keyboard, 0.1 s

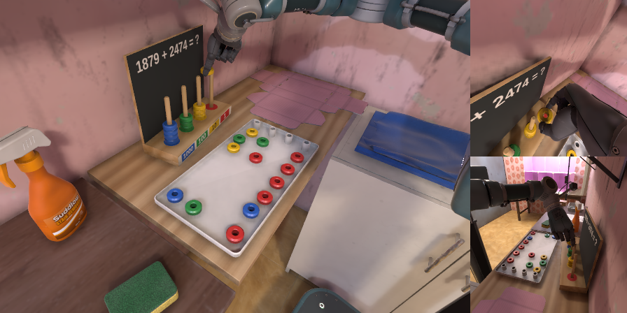R -54 272 675, -37 93 6, 15 0 99, 17, tips 15 24 124, 15 68 125, 7 45 63, -10 42 56, -22 42 51. Camera 457, 4 65 76, 100 -6 0

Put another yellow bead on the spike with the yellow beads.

> a1 x15
